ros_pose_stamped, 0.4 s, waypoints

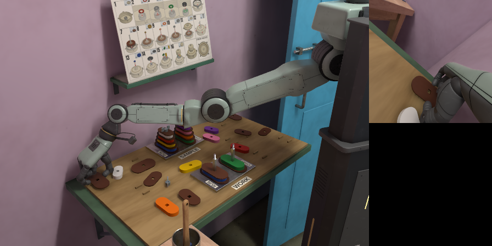R 260 790 17, 10 4 -99, -44 90 0, 30, tips 21 22 131, 22 90 132, 8 52 89, -13 48 79. Base. Camera -810 751 777, 85 -24 -46, -28 -96 -2
pose: {position: {x: 0.2599, y: 0.7899, z: 0.0172}, orientation: {x: -0.224, y: 0.973, z: 0.010, w: 0.054}}
gripper: {position: 0.0301}
thumb: {thumb_x: 0.0214, thumb_y: 0.0221, thumb_z: 0.1314}
index: {index_x: 0.0216, index_y: 0.0903, index_z: 0.1323}
middle: {middle_x: 0.0075, middle_y: 0.0522, middle_z: 0.0889}
ring: {ring_x: -0.0133, ring_y: 0.0483, ring_z: 0.0788}
base: {forward: 0.0000, left: 0.0000, turn_left: 0.000}

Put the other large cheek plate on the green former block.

pose: {position: {x: 0.2605, y: 0.7894, z: 0.0173}, orientation: {x: -0.224, y: 0.973, z: 0.009, w: 0.054}}
gripper: {position: 0.0125}
thumb: {thumb_x: 0.0221, thumb_y: 0.0318, thumb_z: 0.1290}
index: {index_x: 0.0231, index_y: 0.0805, index_z: 0.1293}
middle: {middle_x: 0.0083, middle_y: 0.0523, middle_z: 0.0819}
ring: {ring_x: -0.0133, ring_y: 0.0483, ring_z: 0.0729}
